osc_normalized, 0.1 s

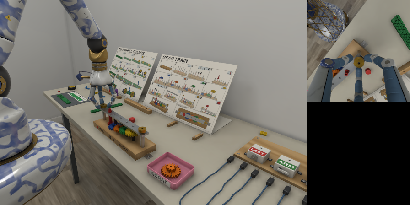R 426 164 99, 0 0 -100, 98 20 0, 33, tips 0 -24 146, 21 12 146, -21 12 147. Base. Camera 65 -557 415, 62 69 -37, 74 -67 1

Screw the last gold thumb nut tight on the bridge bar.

[0.000, 0.000, 0.000, 0.006, 0.001, 0.321, 0.54, 0.000, 0.000, 0.000, 0.000, 0.000, 0.000, 0.000, 0.000, 0.000, 0.000, 0.000, 0.000]
